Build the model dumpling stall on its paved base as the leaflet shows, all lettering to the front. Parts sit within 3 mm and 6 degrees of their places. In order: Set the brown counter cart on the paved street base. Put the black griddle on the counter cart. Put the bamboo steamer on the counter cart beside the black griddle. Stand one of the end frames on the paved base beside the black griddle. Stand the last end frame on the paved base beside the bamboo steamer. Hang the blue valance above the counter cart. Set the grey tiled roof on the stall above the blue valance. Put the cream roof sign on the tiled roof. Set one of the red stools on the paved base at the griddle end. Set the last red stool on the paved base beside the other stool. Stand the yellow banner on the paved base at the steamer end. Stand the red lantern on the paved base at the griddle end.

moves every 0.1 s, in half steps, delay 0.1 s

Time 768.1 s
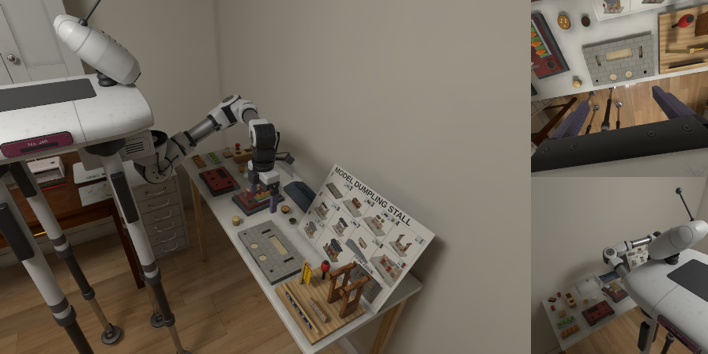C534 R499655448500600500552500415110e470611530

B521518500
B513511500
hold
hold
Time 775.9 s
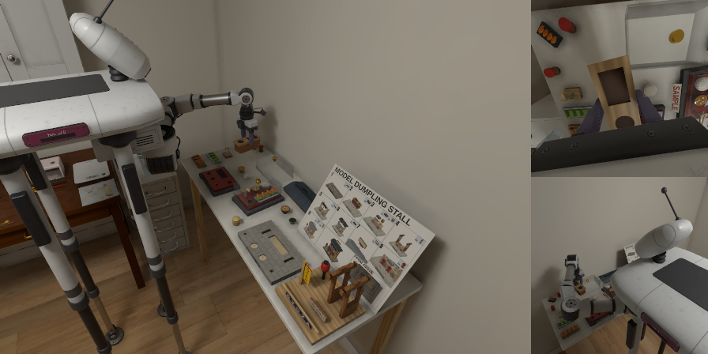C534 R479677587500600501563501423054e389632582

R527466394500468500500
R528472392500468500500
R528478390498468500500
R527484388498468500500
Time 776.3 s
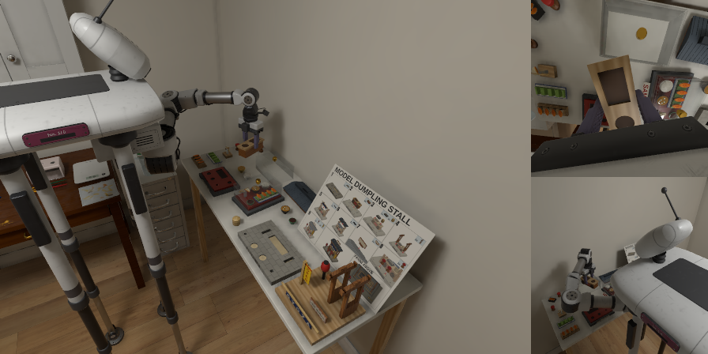C534 R485671566500600501579501439054e395625582

R529490387498468499500
R529492387500468498500
R529496387500468500500
R529498387500468500500
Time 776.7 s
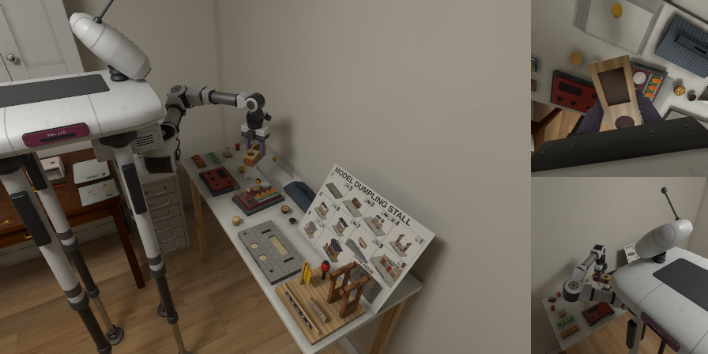C534 R490669543500600501591501458054e406618581

R529500387498466500500e580476482
R529502387498466499500e589502486
R529504387498466499500e594504480
R529506387500468500500e599512477
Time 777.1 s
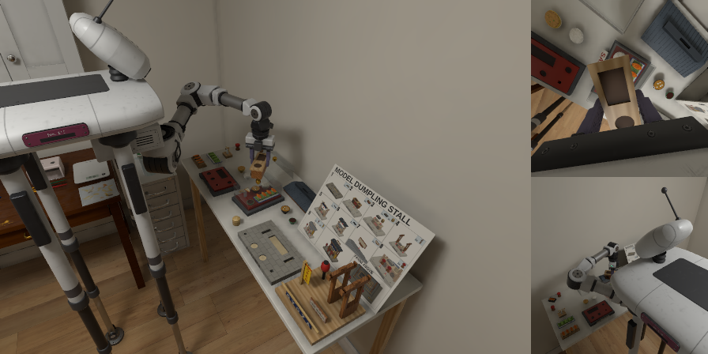C534 R496669521500600500598501480054e422614577

R527508388500468500500e603510466
R527512388500468500500e599502458
R528516390500466498500e594490447
R528520390500468498500e598512446
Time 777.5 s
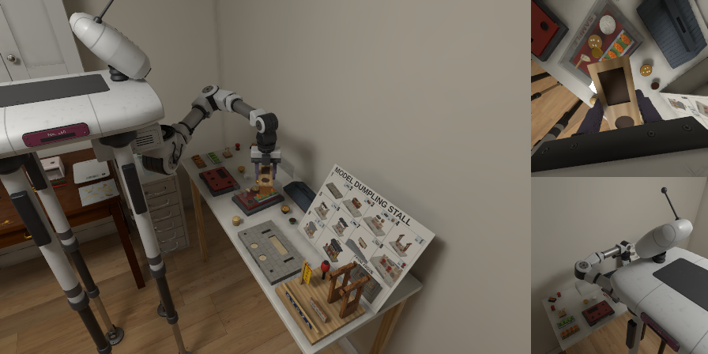C534 R501671498499600500600501502054e443615571

R528526392498468499500e594520441
R529534394498468500500e589514434
R527540396500468500500
R525544397500470500500
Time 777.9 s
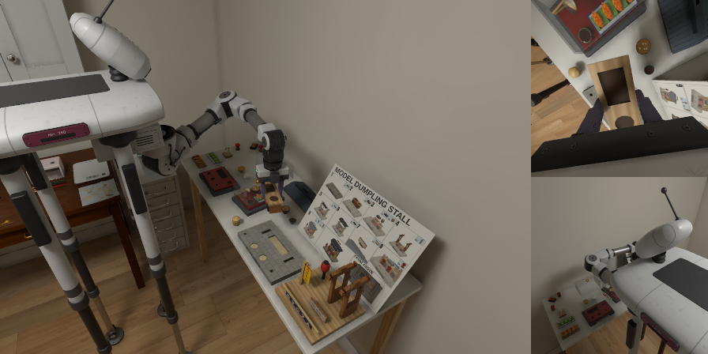C534 R507677477499600500597501525054e462617558

R524548399500472498500
R523550405500472498500
R521552420500476498500
R516556442498484499500
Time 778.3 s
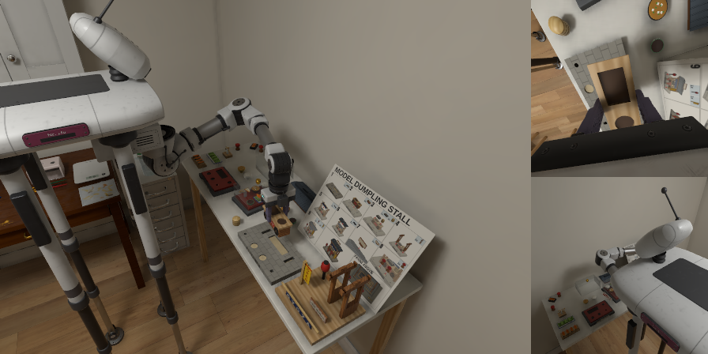C534 R511687457499600500590501543054e476618542

R509552469498490499500
R505542486
R501524496500498500500
R500510500
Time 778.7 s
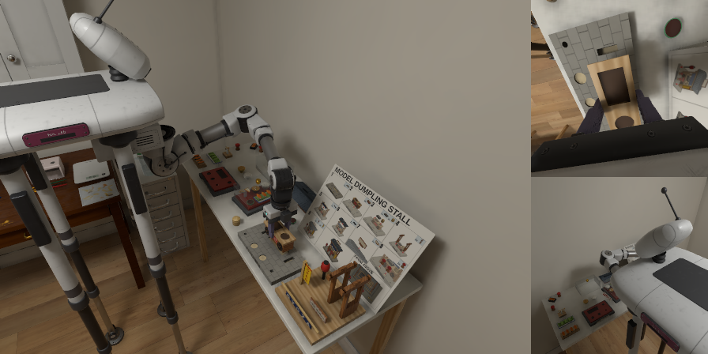C534 R513697451500600499587501549054e482623535

hold
hold
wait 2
R500502500
R499506502
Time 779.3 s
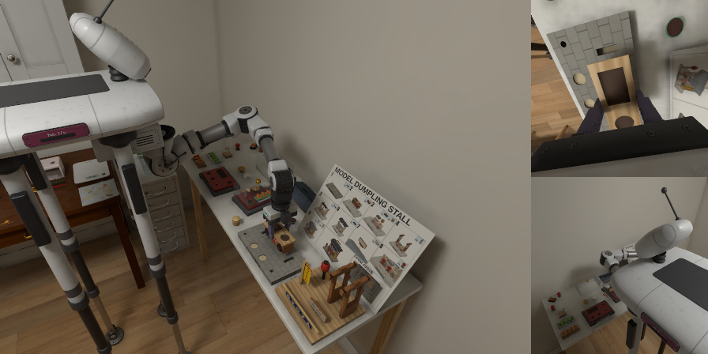C534 R513697451500600500587501549054e482623535

R499510502
R498510500
R500510500
R500510500
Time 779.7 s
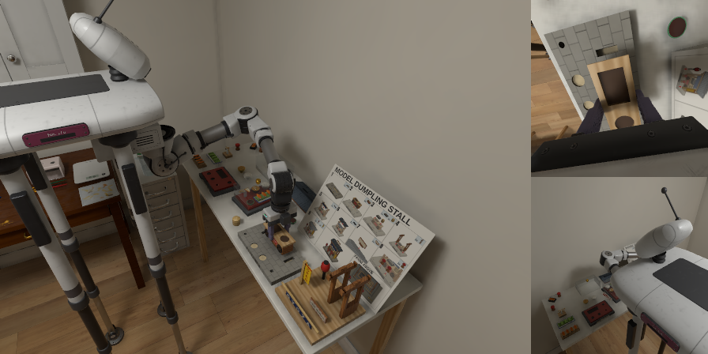C534 R512699451500600500587501549054e482624535

R500510500
R500510500
R500510500
R500510500
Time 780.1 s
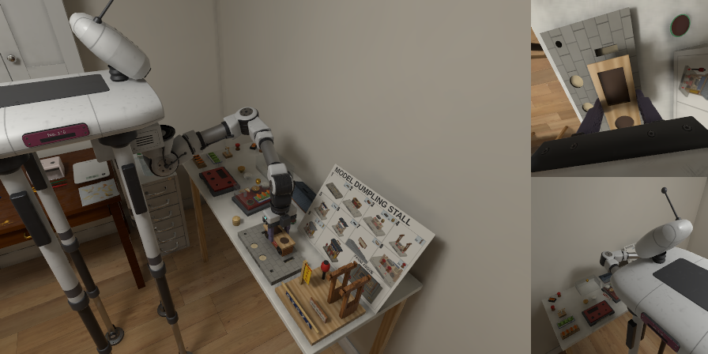C534 R513701451500600499587500549054e483625535

R500508500
hold
hold
R500500500
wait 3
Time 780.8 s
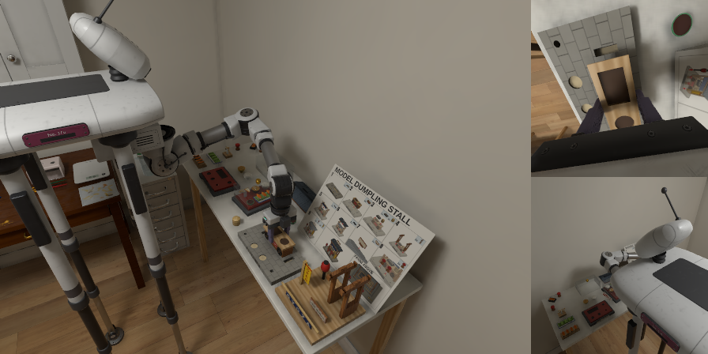C534 R513702451500600500587500549054e483626535

R500502500500500500540
R500502500500500500540
R500504500500502500540
R500504500500502500540
R500502500500500500540
R500498500500500500535
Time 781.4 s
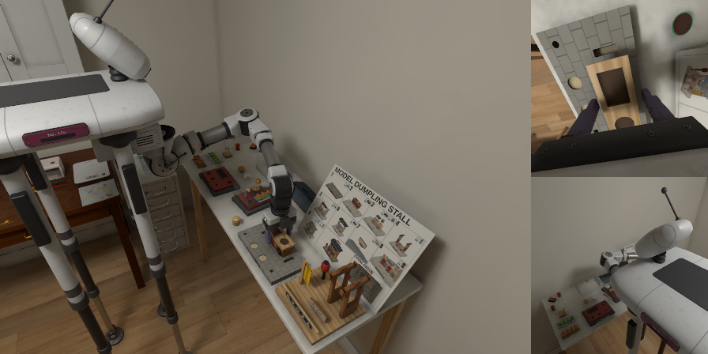C534 R513703451500600500588500548082e483626535

hold
R500500500
hold
hold
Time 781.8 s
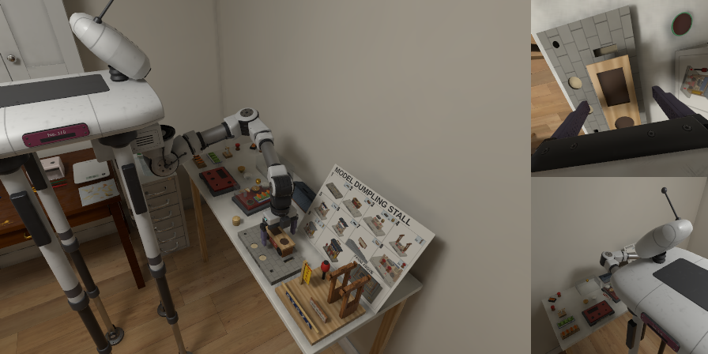C534 R513703451500600500588500548110e483626535

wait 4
R500492500
R500476500
R500460506500498500500
R497452521
